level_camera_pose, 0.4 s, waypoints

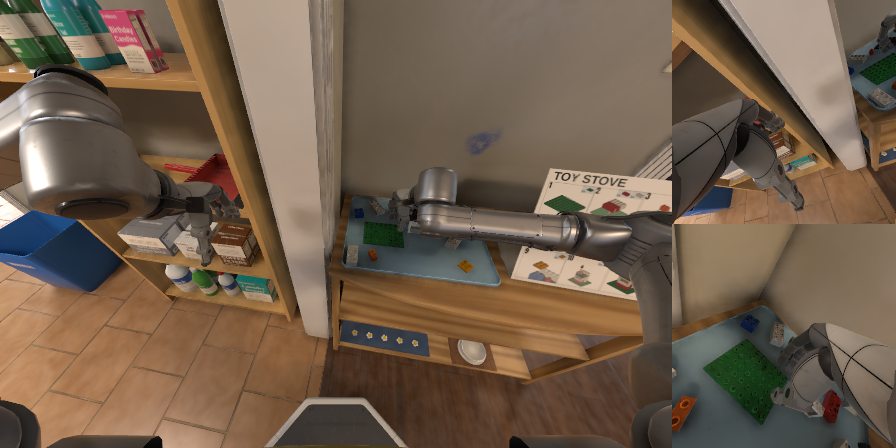R 190 490 495, 0 100 0, -8 0 100, 36, tips 14 24 134, 27 77 136, 7 76 135, -11 43 71. L -225 327 296, 0 100 0, 0 0 -100, 104, tips 9 10 133, 25 -112 135, 6 -113 135, -11 -113 131. Base. Camera 557, 0 71 70, 100 0 0
R548622374500600500492500600036t500500500i500500500m500500500r500500500 L444582324500600500500500400104t500500500i500500500m500500500r500500500 B500500500

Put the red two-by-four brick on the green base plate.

R564619379500600499448501586043t499497500i498504499m500505500r500500501
